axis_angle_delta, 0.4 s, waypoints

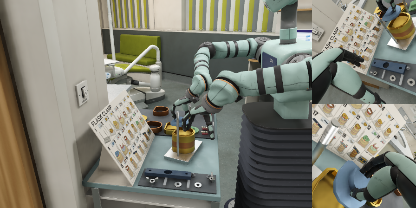R 498 81 928, 0 -1 -100, 92 -40 0, 33, tips 13 17 105, 18 62 105, 4 63 105. L 438 400 1019, 0 0 -100, -77 64 0, 81, tips 13 10 103, 18 -89 104, 3 -90 105. Base. Camera 500 1138 1396, 10 -93 -35, -100 -9 -4

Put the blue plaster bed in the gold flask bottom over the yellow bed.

right position: -1.6 1.7 -2.5; rotation: 0.78 -0.54 0.31 0.3; gripper: 1.8; thumb: 0.2 1.9 -0.5; index: 0.0 -1.2 -0.3; middle: 0.0 -0.6 -0.2
left position: 0.0 0.0 0.0; rotation: 0.39 -0.88 -0.28 0.1
base: 0.0 0.0 0.0
